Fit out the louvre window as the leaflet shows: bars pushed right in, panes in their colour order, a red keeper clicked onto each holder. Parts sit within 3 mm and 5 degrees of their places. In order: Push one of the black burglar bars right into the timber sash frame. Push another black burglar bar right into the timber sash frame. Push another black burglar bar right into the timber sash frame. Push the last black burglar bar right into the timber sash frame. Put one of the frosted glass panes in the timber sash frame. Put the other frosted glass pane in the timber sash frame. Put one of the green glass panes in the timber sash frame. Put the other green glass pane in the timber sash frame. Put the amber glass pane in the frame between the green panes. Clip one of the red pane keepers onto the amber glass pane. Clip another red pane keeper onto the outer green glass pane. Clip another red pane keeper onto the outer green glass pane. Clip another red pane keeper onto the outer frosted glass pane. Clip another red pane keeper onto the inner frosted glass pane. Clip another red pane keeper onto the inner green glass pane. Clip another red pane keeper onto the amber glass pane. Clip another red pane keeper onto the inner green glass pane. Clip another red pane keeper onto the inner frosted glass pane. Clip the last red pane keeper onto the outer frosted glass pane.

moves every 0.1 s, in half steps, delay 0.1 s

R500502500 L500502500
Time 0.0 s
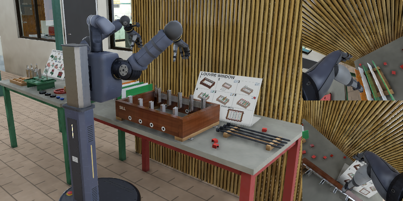C516 R542579751500600500559500581096t515488623i521606624m504606625r487607622l472604602e525529651 L471571833500600500441500419096t515512623i521394624m504394625r487393622l472396602e385561819

R500498500 L500498500
R500486500e498484499 L500486500e501482498
R498472499e498468499 L498472499e500466500
R498458499e498458499 L498458499e501456498
R498452499e498456499 L498452499e503452497
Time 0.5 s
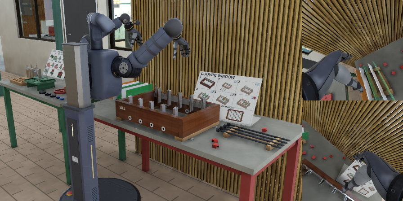C516 R542575752500600500559500581096t515488623i521606624m504606625r487607622l472604602e525526651 L471566833500600500441500419096t515512623i521394624m504394625r487393622l472396602e385558819

R500454500e498456499 L500454500e503452497
R500460500e498458499 L500460500e503454499
R500462500e498458499 L500464500e501458498
R500464500e500458500 L500464500e501458498
R500462500e500458500 L500462500e501456498
